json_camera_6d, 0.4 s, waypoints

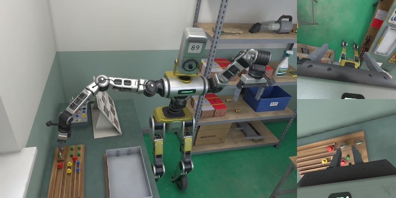R -523 270 1325, -34 81 48, -21 -56 80, 32. L 478 -6 1083, -7 83 56, -97 6 -21, 110. Base. Camera 1109, 7 -83 -56
{"right": {"position": [-0.523, 0.270, 1.325], "rotation": [-0.916, -0.178, -0.360, -0.205, -0.563, 0.800], "gripper": 0.032}, "left": {"position": [0.478, -0.006, 1.083], "rotation": [0.212, 0.556, -0.804, -0.975, 0.064, -0.213], "gripper": 0.110}, "base": [0.000, 0.000, 0.000]}

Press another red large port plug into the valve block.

{"right": {"position": [-0.517, 0.338, 1.282], "rotation": [-0.854, -0.513, -0.087, 0.235, -0.529, 0.816], "gripper": 0.032}, "left": {"position": [0.477, -0.006, 1.083], "rotation": [0.212, 0.556, -0.804, -0.975, 0.063, -0.214], "gripper": 0.110}, "base": [0.000, 0.000, 0.000]}
